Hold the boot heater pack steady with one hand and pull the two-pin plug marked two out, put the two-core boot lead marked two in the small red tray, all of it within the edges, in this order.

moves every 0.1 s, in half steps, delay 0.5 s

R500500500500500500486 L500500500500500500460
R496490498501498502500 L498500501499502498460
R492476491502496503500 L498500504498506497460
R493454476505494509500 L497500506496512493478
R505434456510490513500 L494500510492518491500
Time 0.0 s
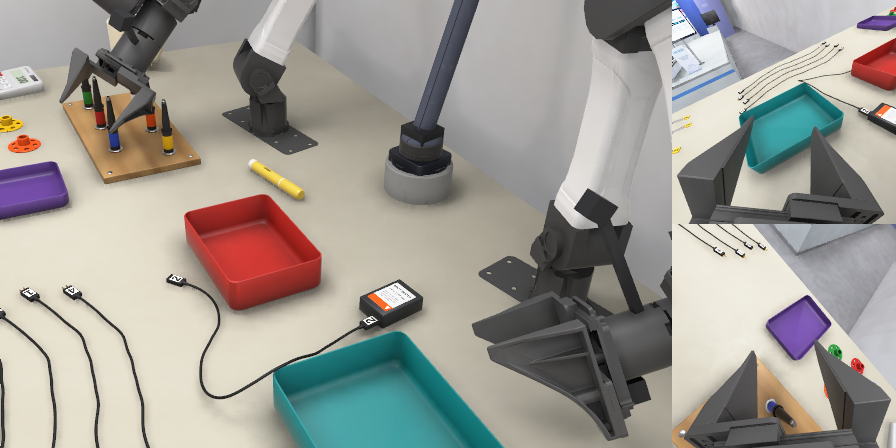C532 R415611492454561435416447510075 L535611376407536489506542591075

R535440439518472520500 L489502513490524487500
R570464433530446529500 L487504517488528484500
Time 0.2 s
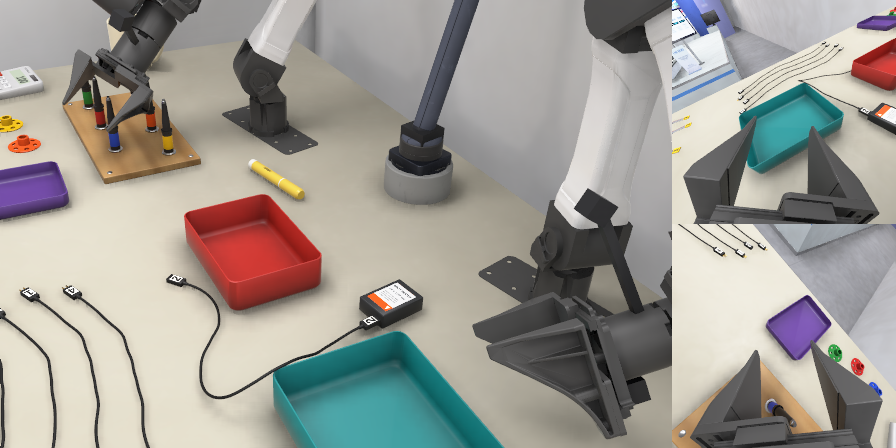C532 R415611492454561435416447510061 L535611376407536490506542591057

R595492433542424538500 L484504521486536480500
R605506434548408549500 L484504525483542478500
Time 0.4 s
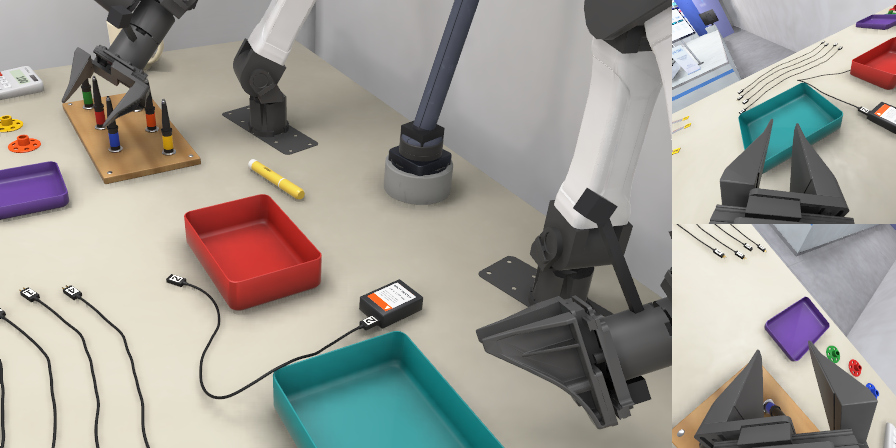C532 R414609491454560435416446509061 L534611377408537491508542590025

R604510439548400556500 L481504527480548477500
R601514443545396560500 L480504530476552474500
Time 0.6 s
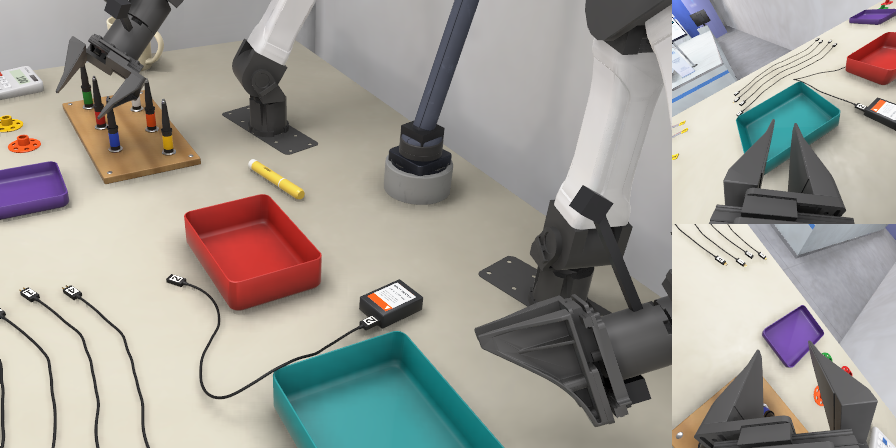C532 R415603487454560435419442504061 L534611378408539495514544589024

R599514447539396561500 L478504531476556474500
R599516448536394560500 L479506532475558475500
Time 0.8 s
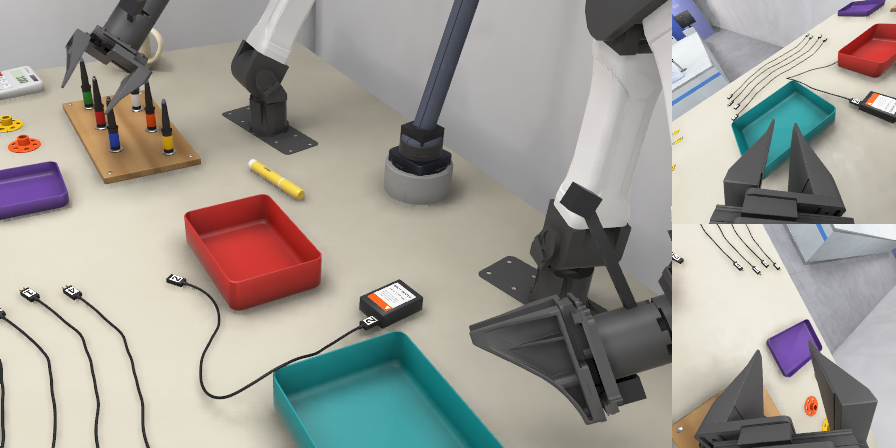C532 R421600481460563433425436485061 L533611379410544502524546585024

R599516448533392562500 L479506532474560478500
R599516447530390561500 L481508531474560478500
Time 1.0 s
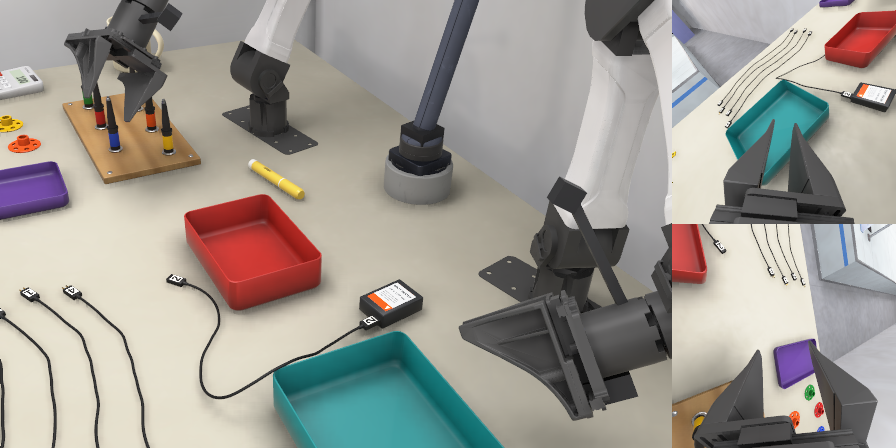C532 R431601475469567433443430456061 L531612381414550511538549579024

R599514447527390560500 L480508530473560481500
R597514448525390560500 L480508530473560481500
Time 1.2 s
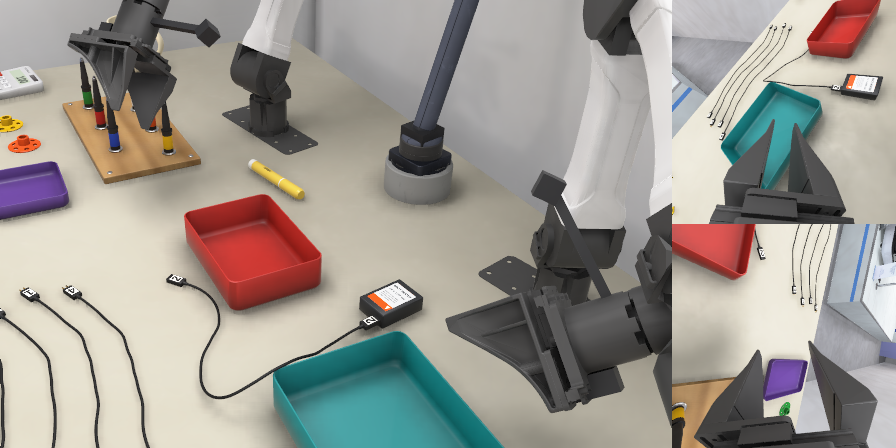C532 R439602470477571433473430434061 L529612384420557520553550568024

R597514448520388560500 L479508528474562483500
R595516449519386558500 L481510527474562483500
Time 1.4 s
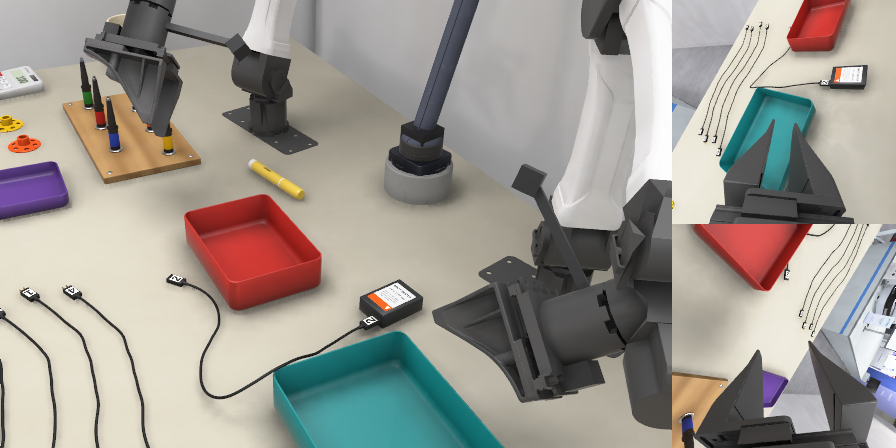C532 R448604466485574435508435424061 L527612387429565528568550554024

R595516449516386557500 L481512527473562485500
R593516450514386557500 L483512526474562487500
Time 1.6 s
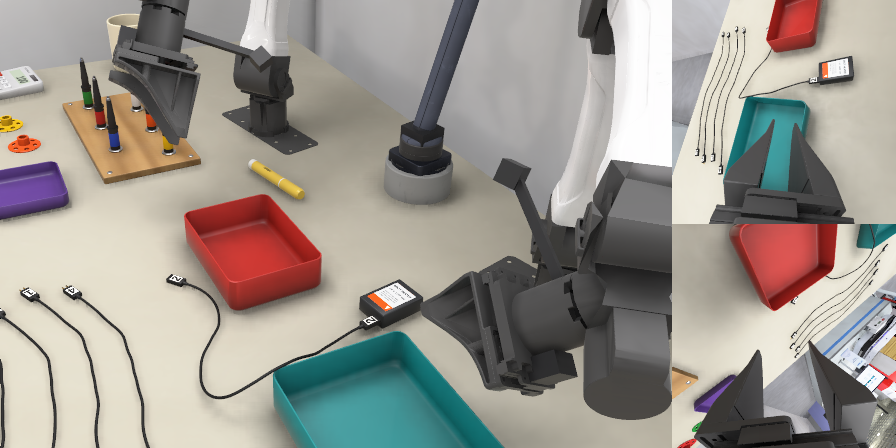C532 R456605461492578437544446428061 L526613389439571535579549537024

R594514451510384554500 L482512524474562487500
R593514452509384552500 L483514523475562489500
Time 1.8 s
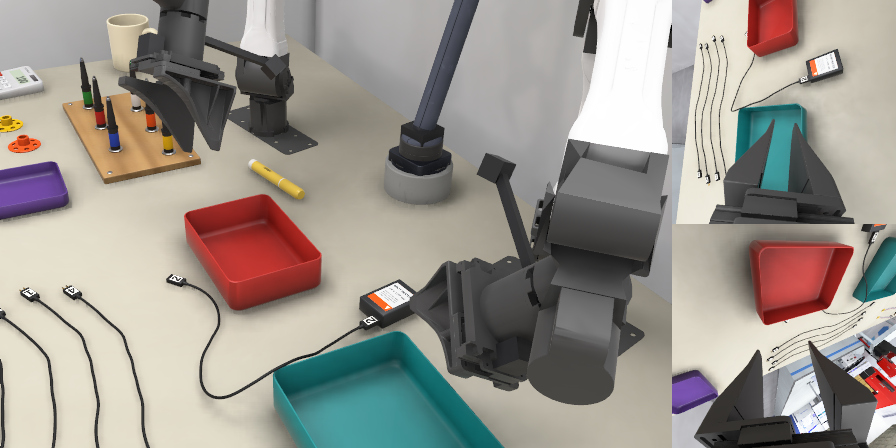C532 R464606457498581441573461444061 L524614392450577539586547518024

R593514452508382551500 L483516523475560489500
R592516451506382552500 L484516521476556490500
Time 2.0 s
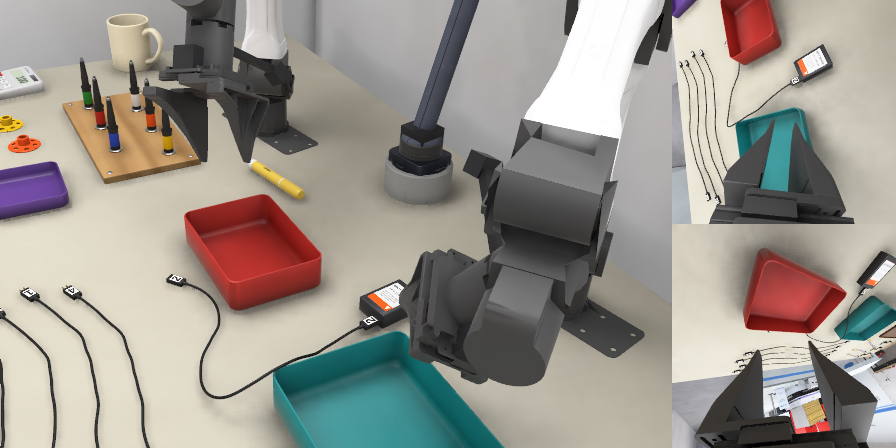C532 R473607452503584445593478472061 L522615394461582541590543498024

R592516451505380550500 L485514518479550491500
R590518452504380548500 L487514514483546494500
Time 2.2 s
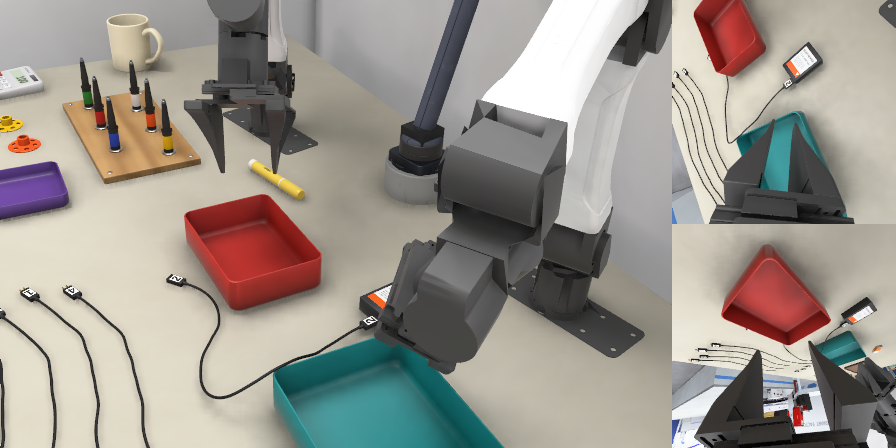C532 R481608447506586450600495505061 L521616396472587541589539478024

R588520453502382545500 L490512510485538494500
R584522453501386543500 L491510508488532495500
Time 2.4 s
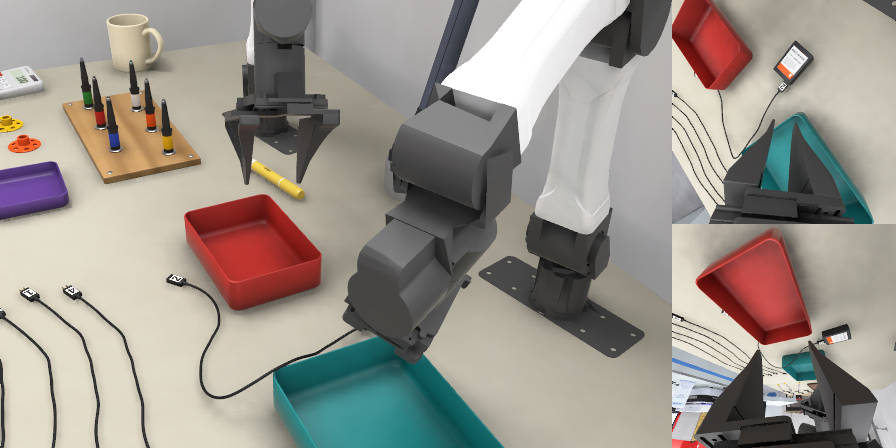C532 R488609443509589455592510538061 L519617398482591538585534459024

R578526456500390541500 L492508507489524497500
R576530455499390539500 L493508504492518498500
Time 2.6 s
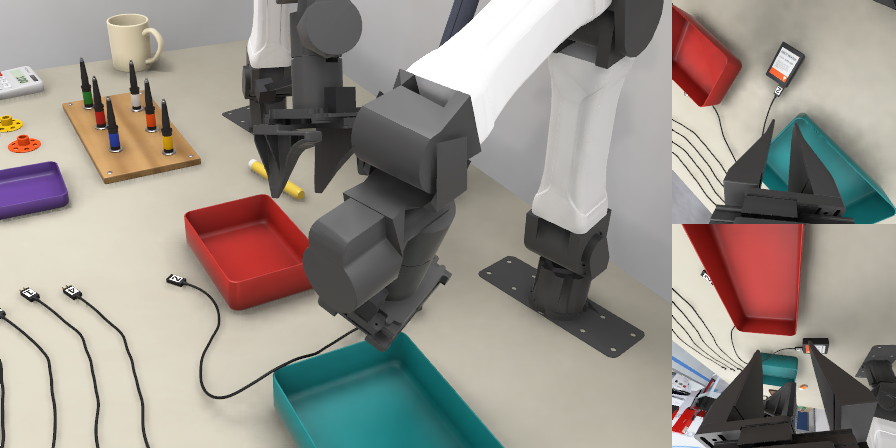C532 R496611439511591459571522567061 L518618400491594534578528444024

R570532461499398535500 L494506501495512498500
R560532464501410530500
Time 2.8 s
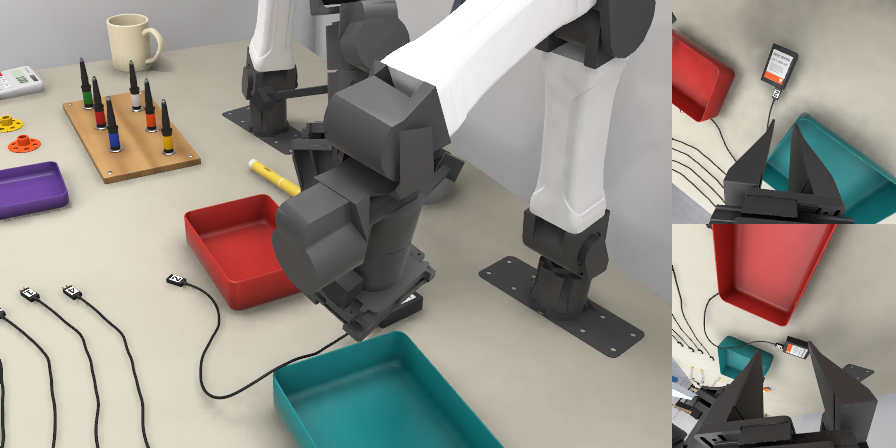C532 R504612435512593464539529588061 L517619402497595530570524433024

R546528472499430523500
R532522480501448518500
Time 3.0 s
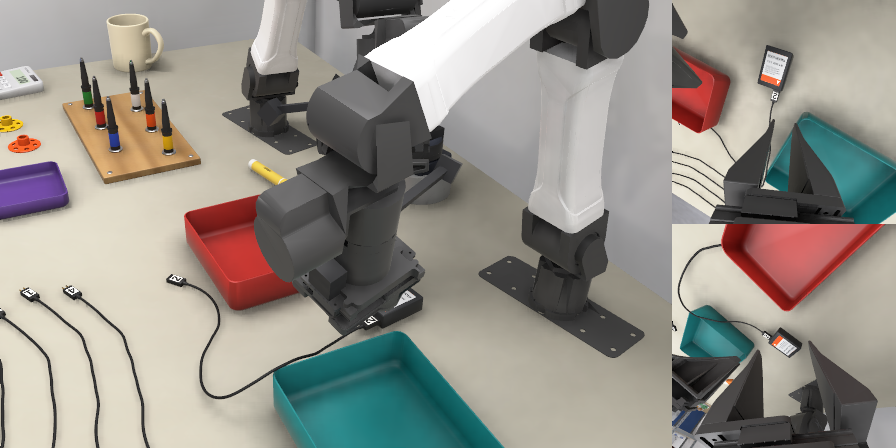C532 R511614431512594468504532595061 L516620402501596527564520426024

R519516489500466512500
hold
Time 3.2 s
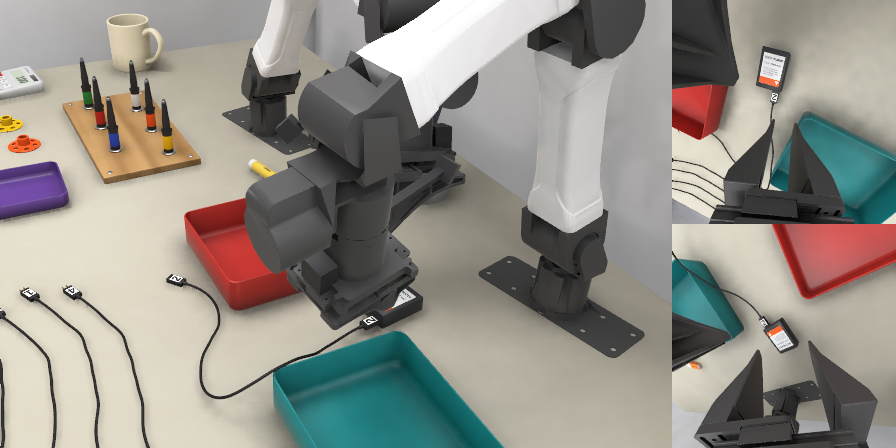C532 R517616427510595471469530590061 L516621403503597525561518423024

R505506497
R502508499502498503500
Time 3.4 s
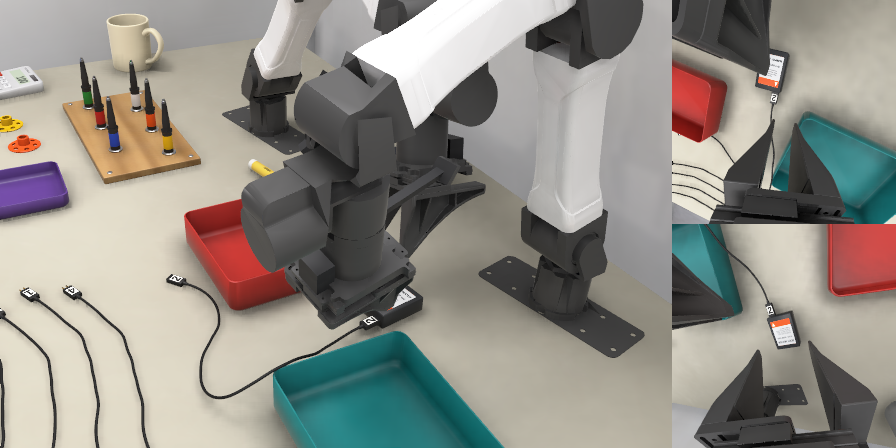C532 R522619424510596474445527579061 L516621403504597525560518422024

R502506499
hold
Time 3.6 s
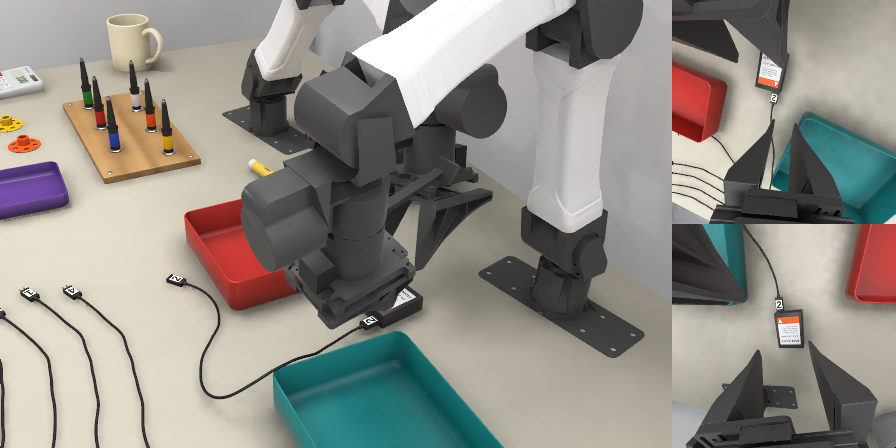C532 R525620422509596475433524570061 L516621403504597525560518422024

hold
R506506503499498498500
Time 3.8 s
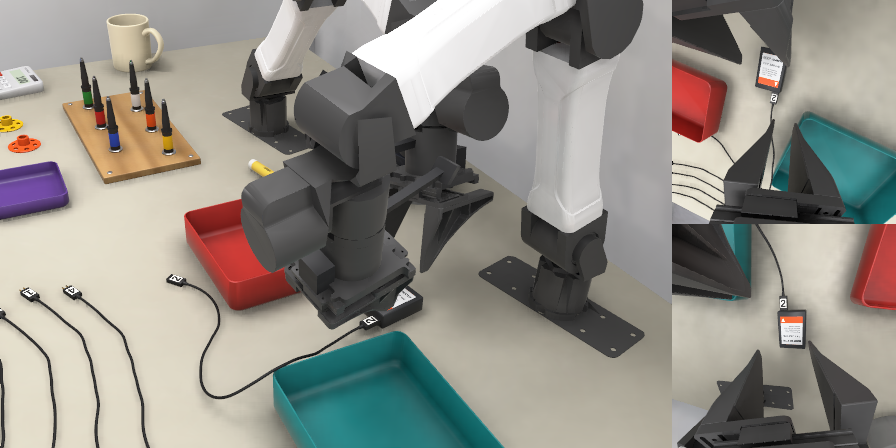C532 R525620422509596475430524567061 L516621403504597525560518422024

R513516507500498496500
R516532512498496492500
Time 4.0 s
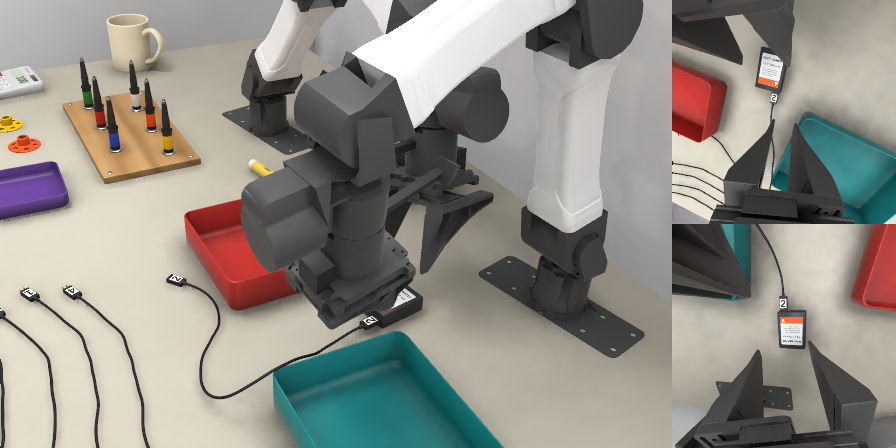C532 R525621422508597475429523567061 L516621403504597525560518422024

R516546516500496491500
R512550514498496492500
R510548506
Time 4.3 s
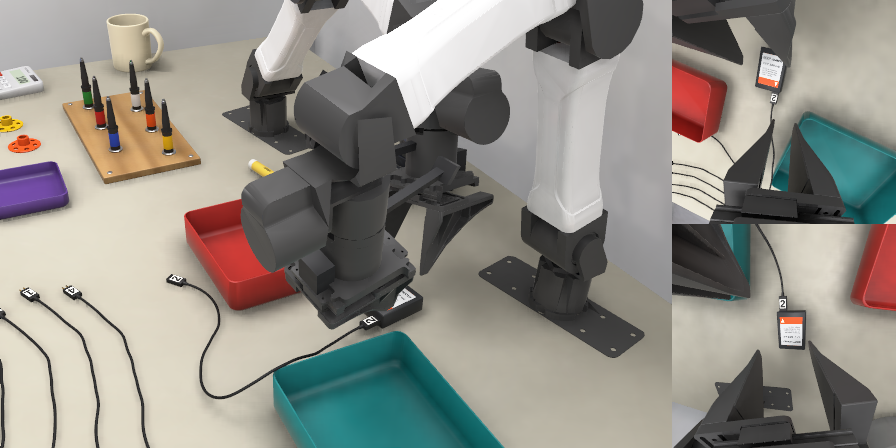C532 R525621422508597476429523567061 L516621403504597525560518422024

R507540501
R506532499
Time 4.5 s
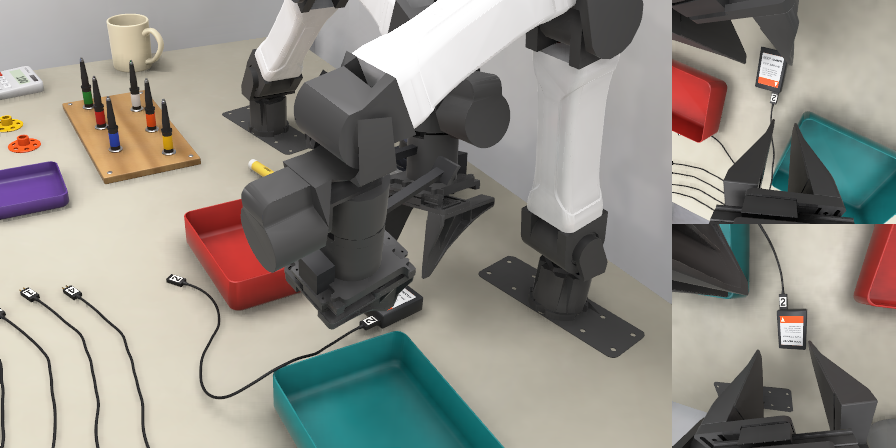C532 R526623422510596476429524567061 L516621403504597525560518422024

R504526500
hold
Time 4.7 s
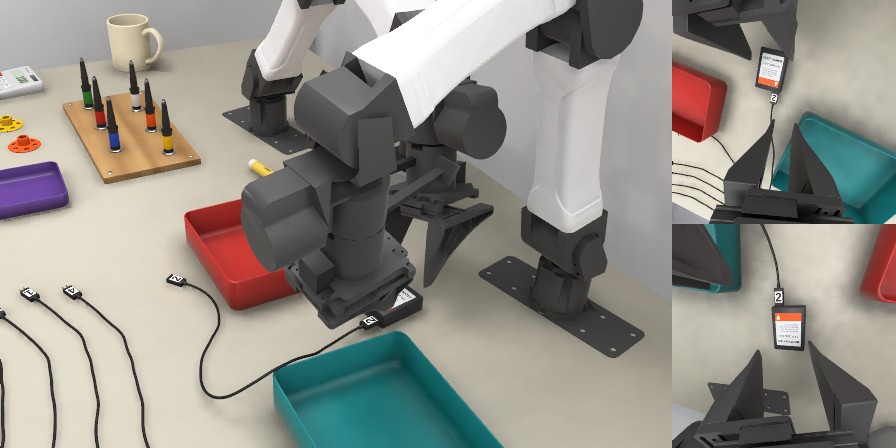C532 R527628424513596476429526566061 L516621403504597525560518422024

hold
R503516505503498501492
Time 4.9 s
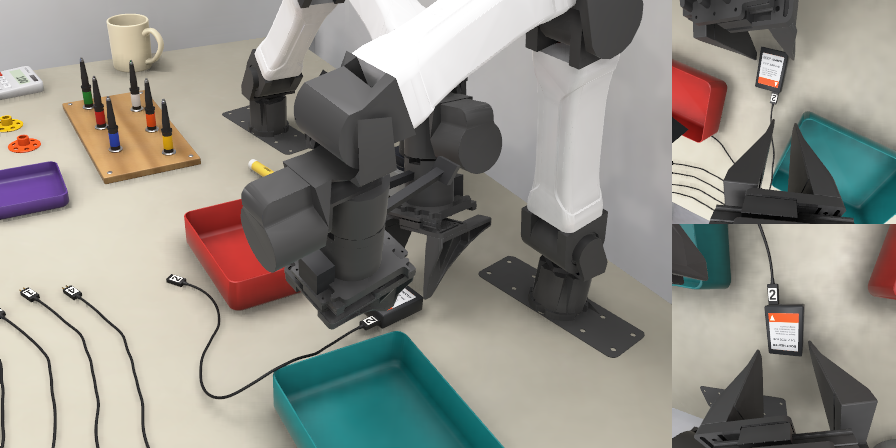C532 R528632424514596476429527565061 L516621403504597525560518422024

R504516507
R504516507502500499492
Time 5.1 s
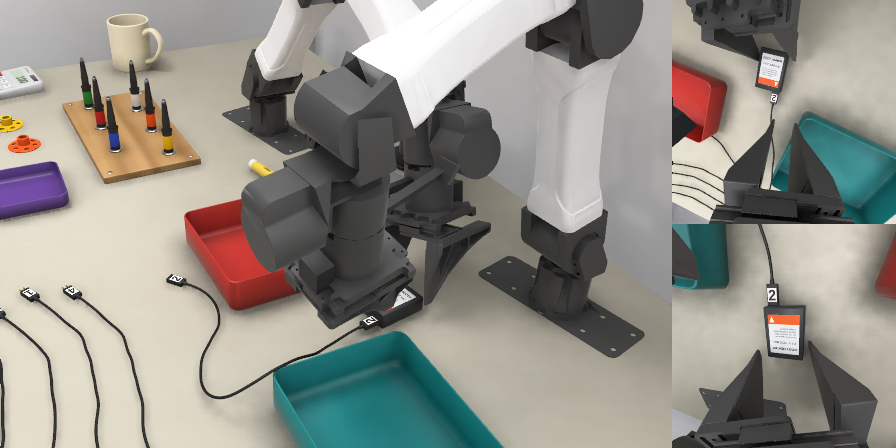C532 R528634424514596474430528565061 L516621403504597525560518422024

hold
R503516505503500498492
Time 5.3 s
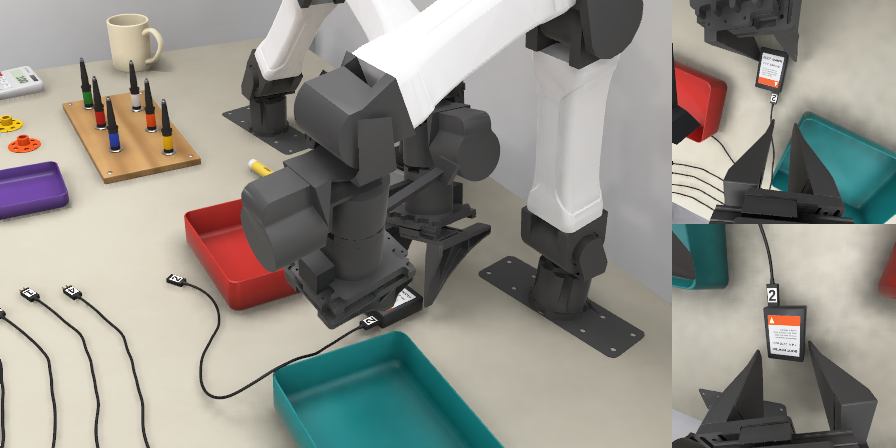C532 R528634423514595474430528565061 L516621403504597525560518422024

R503516505504498500500
hold
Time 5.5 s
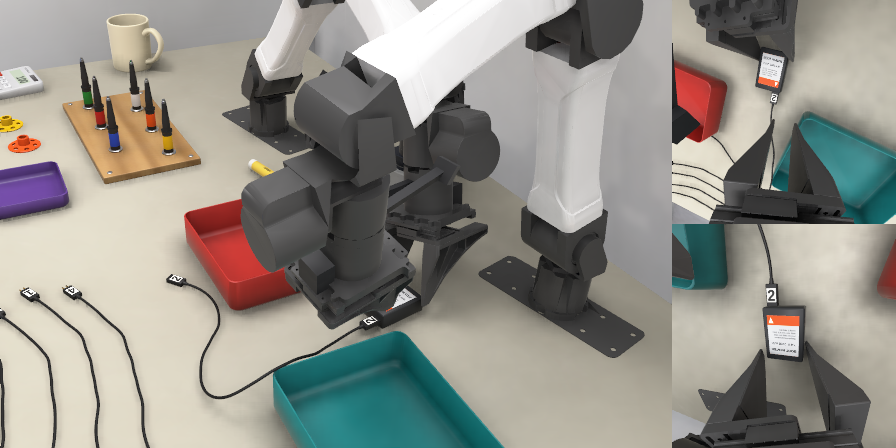C532 R528634424514596474429528565053 L516621403504597525560518422024

hold
R504516507
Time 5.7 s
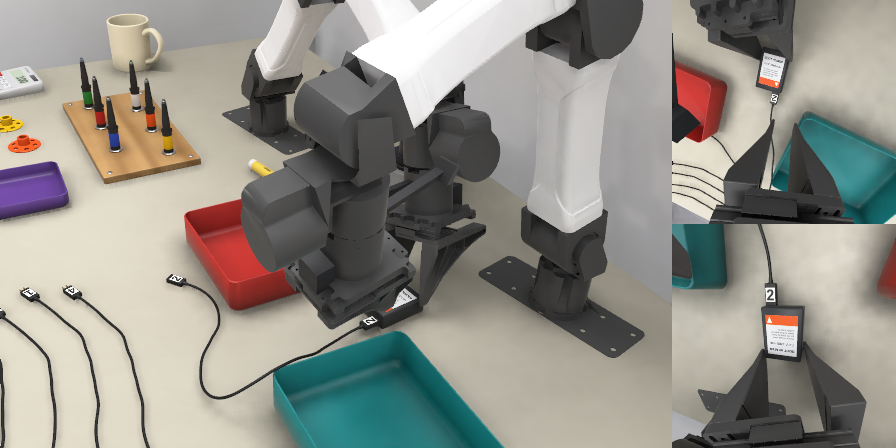C532 R528634424514595474430529565049 L516621403504597525560518422024

L496502500
R499516510504502500500 L491508508499504498500
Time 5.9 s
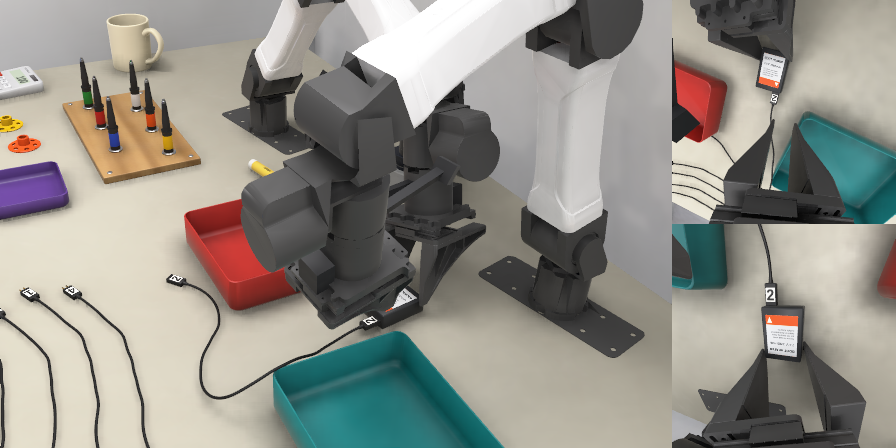C532 R528634424514595474430529565048 L516621403504597525560518422024

R493516513502504499500 L487518517501506493500
R488516516502506499500 L482528529502508487500
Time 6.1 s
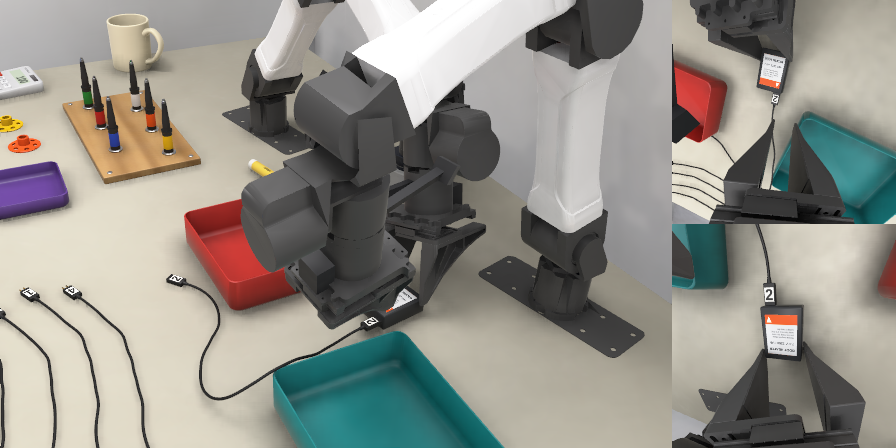C532 R528634424514595473430529565048 L516621403504597525560518422024

R486516520503506501500 L477536536503510485500
R483516523 L476542539503510485500
R482516524506506503500 L478544535503508485500
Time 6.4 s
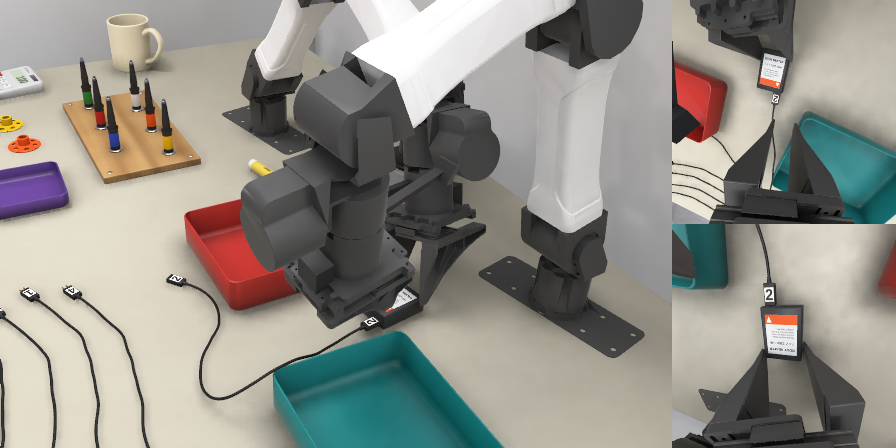C532 R528634424514595473430529565048 L516621403504597525559518422024

L485542527502506487500
L491536517501506490500
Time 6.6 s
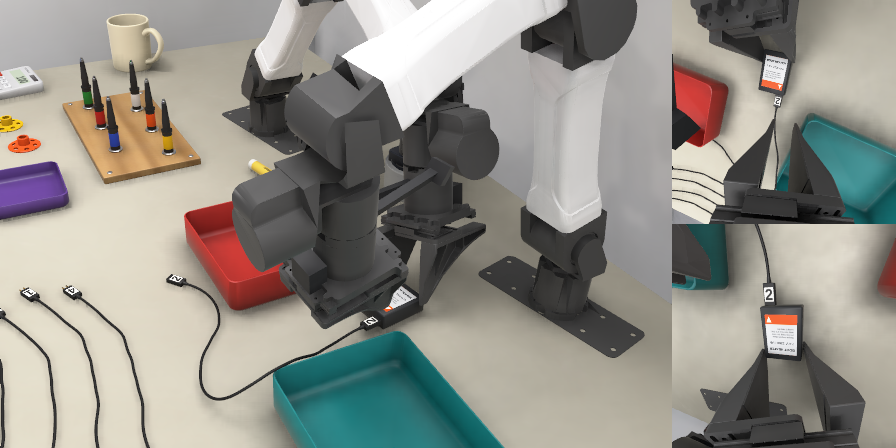C532 R528634423515595472431530566048 L515622405506597525558517421024

R488516516 L493524508
L496512505500502496500
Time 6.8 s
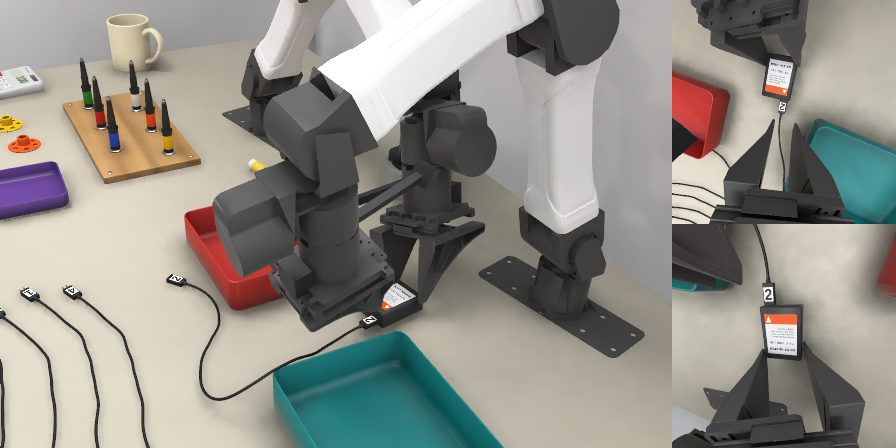C532 R527634424515594470432532566047 L513626408512596526557515419024

hold
hold
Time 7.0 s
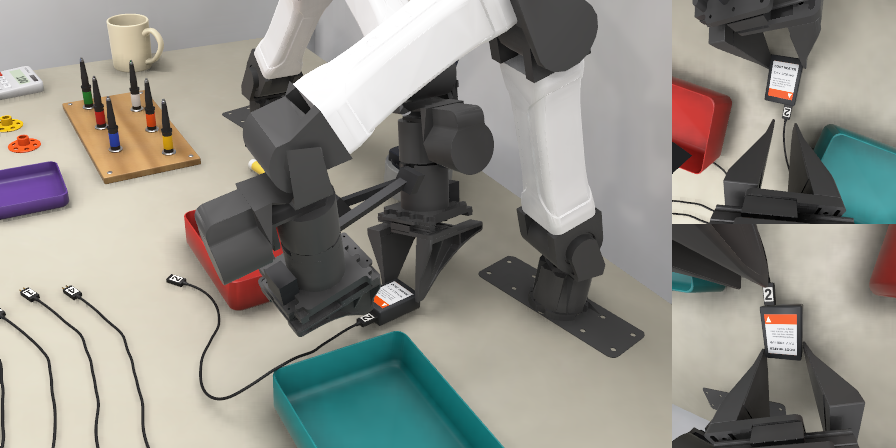C532 R527634424515594470433532567047 L511629411517595527555513418024

L503504498495498498500
L509506495491498496500
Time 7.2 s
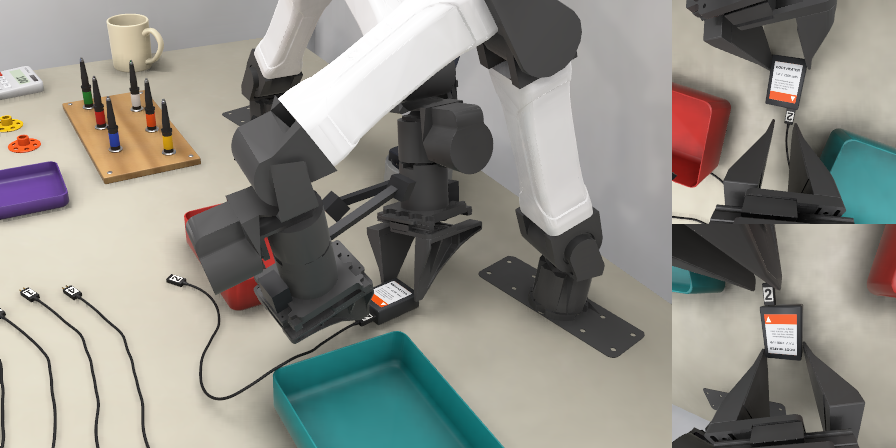C532 R526634425515594470433532567047 L511632413520594527554512417024

L513510495489496493500
L514510497489496493500
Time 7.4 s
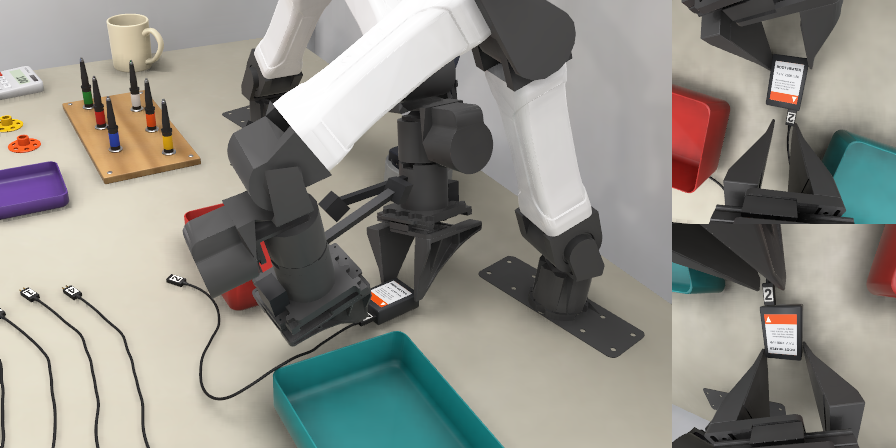C532 R526634425515594470433532567047 L510633413521594527554512417024

L508512498
L503514498
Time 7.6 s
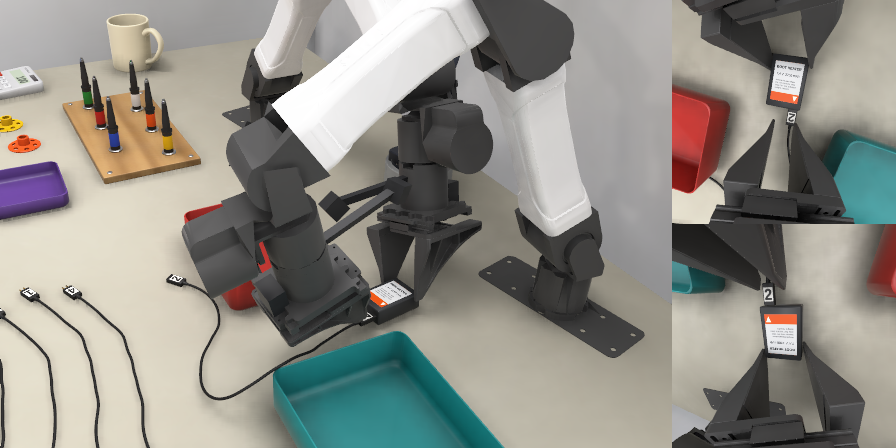C532 R526634425515594470433532567047 L510633413521594527554512417024

L500516500
L501516502
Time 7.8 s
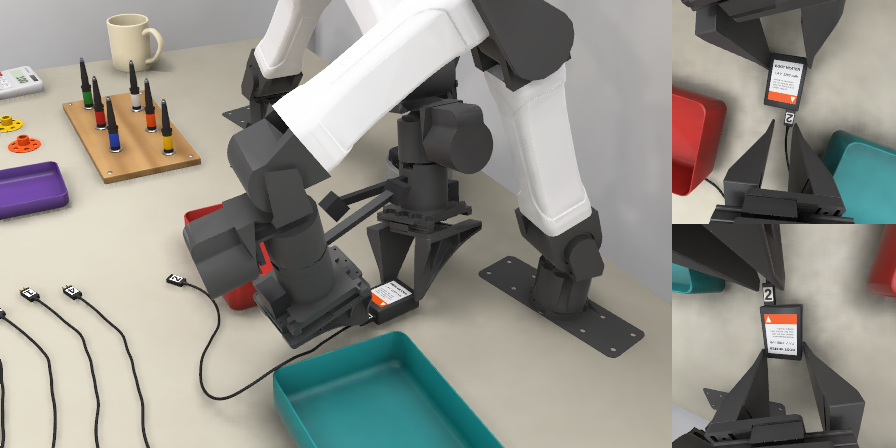C532 R526634425515594470433532567047 L511634412522594524555509417024

L503514501
hold
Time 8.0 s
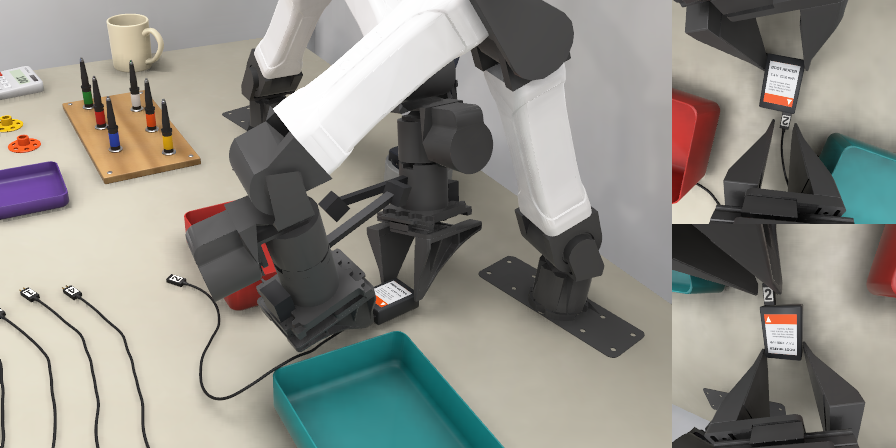C532 R526634425515594470433532567047 L512635412524595522556505418024

hold
hold
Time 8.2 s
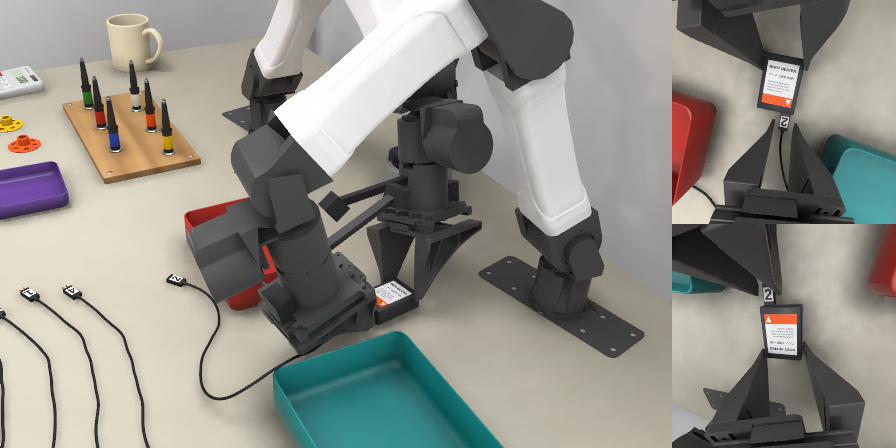C532 R526634425515594470433532567047 L512636412524595521557504418024

L502504499499500498492
L503504501
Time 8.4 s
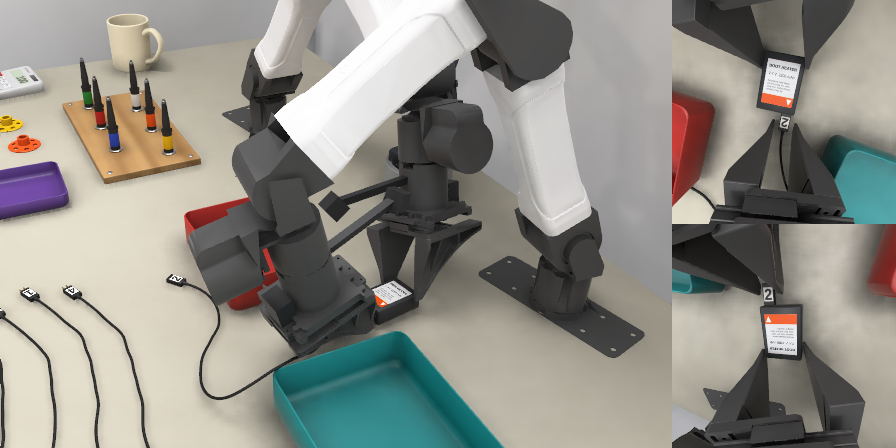C532 R526634425515594470433532567047 L512637412524595521556504418024

L502504503499500498493
L503504501
L503502501499500498495
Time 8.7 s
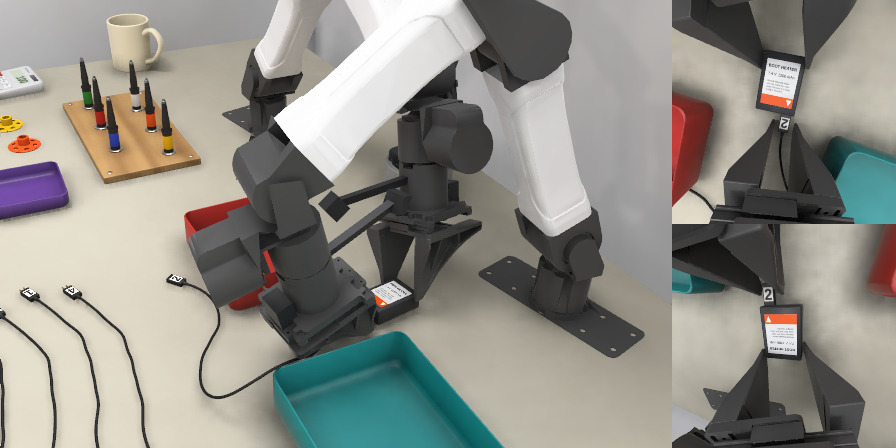C532 R526634425515594470433532567047 L513637412524595521556504418024

L503502501
hold
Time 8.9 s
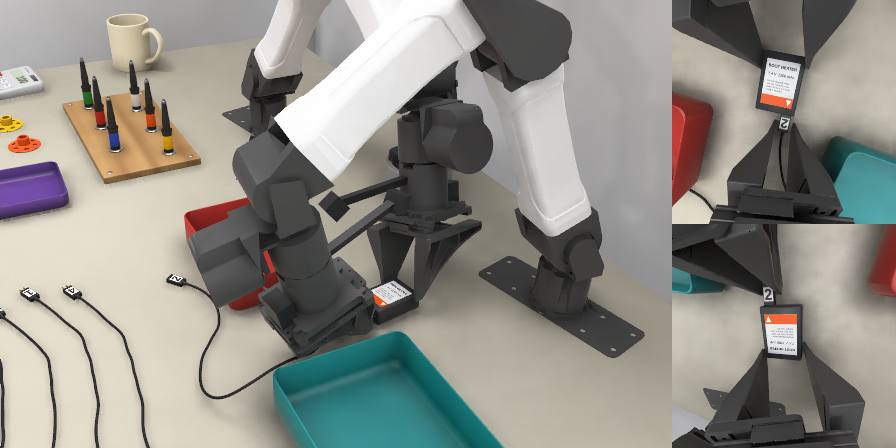C532 R526634425515594470433532567047 L513637412524595521557504418017

hold
hold
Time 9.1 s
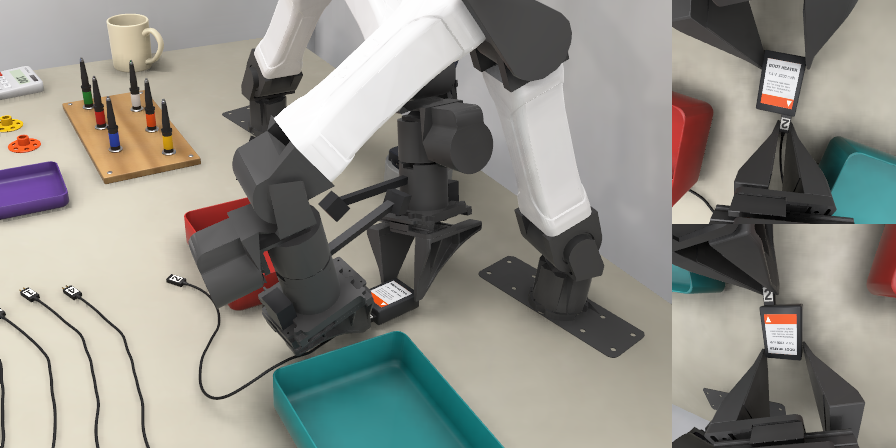C532 R526634425515594470433532567047 L513637412524595521557504418012

hold
R497524523510500501500 L483506491495500507500
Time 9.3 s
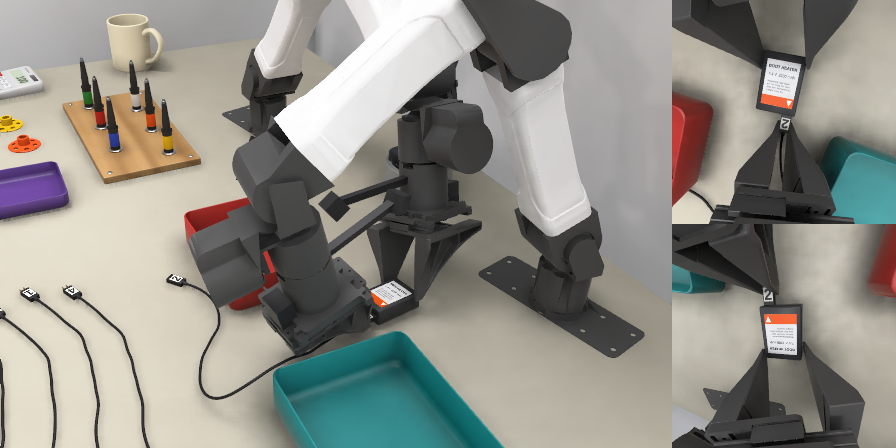C532 R527634425516594470433532566047 L512637412523595521557504418012

R506532531515496498500 L464508481491500517500
R508540539520496498500 L445510471488500523500
R512550550524494498500 L428510462484500529500
R516558560530492497500 L413510455479500537500
R521566571535490496500 L401510446476500543500
R530572582538488494500 L393510441475500546500
R535576590541486495500 L386510436473500550500
R539580597544486493500 L377508432470500553500
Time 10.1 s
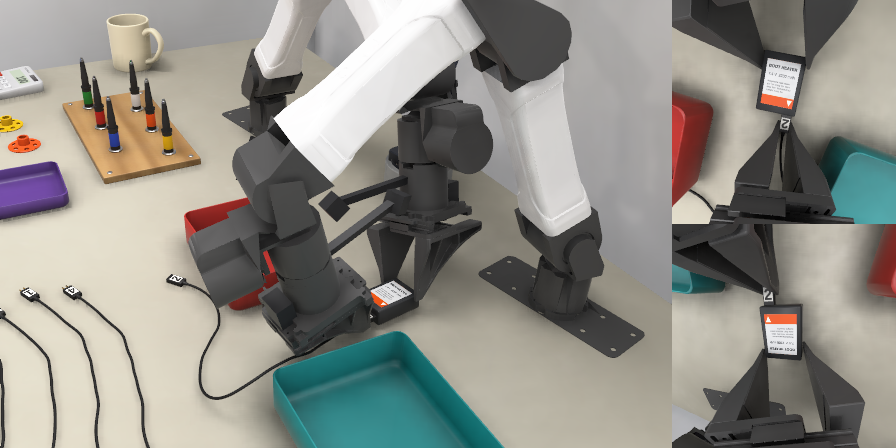C532 R527634425516594470433532566047 L512638411523595521557504418012

R542584603546484492500 L373508429470498556500
R540586604548486491500 L408502446478498542500
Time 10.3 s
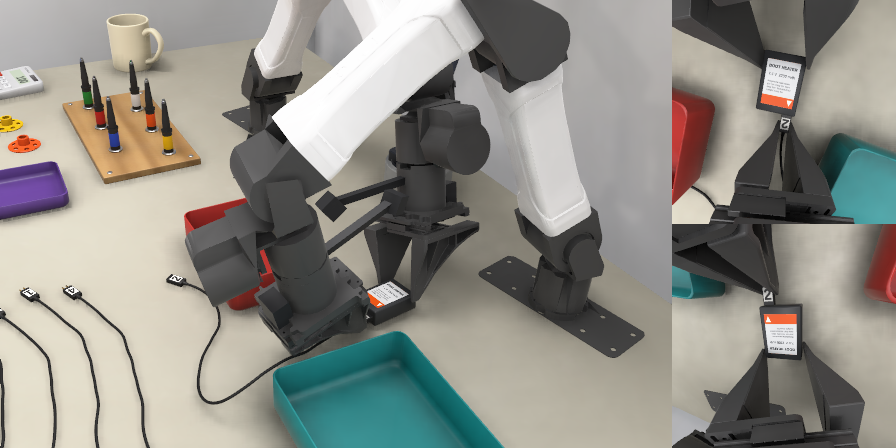C532 R526634425515594470433532567047 L511637411521596520557504418012

R533588603548488491500 L451498466488498523500
L471496482493500511500
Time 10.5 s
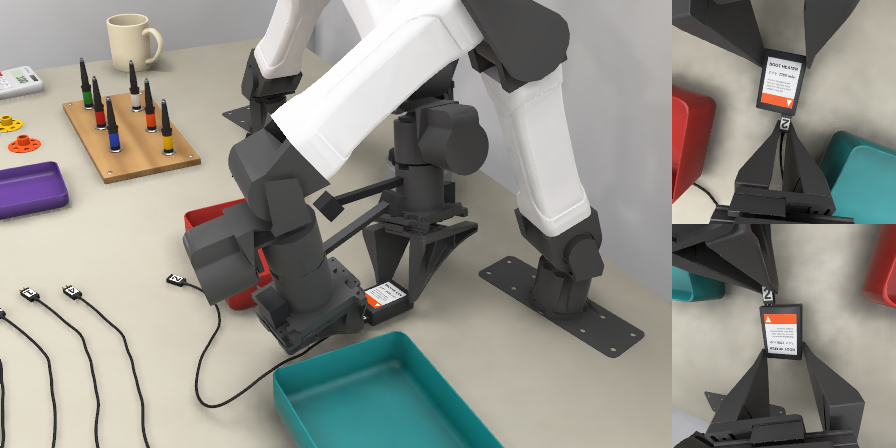C532 R526634425515594471433532567047 L510637410520596519557504418012

R517586591 L487492489
R500568562534496499500 L493488492
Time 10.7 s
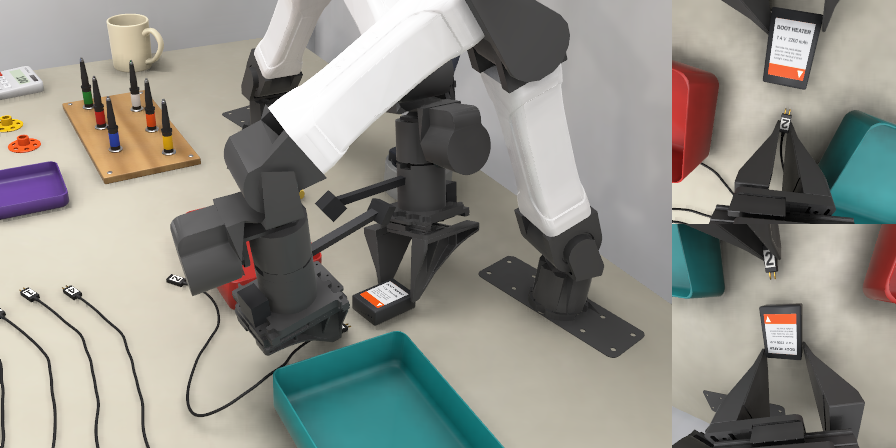C532 R528634426515595471432531566047 L500638405507599512556506417012

R490546531521502500500 L495482496
R481524506508506502500 L495478496
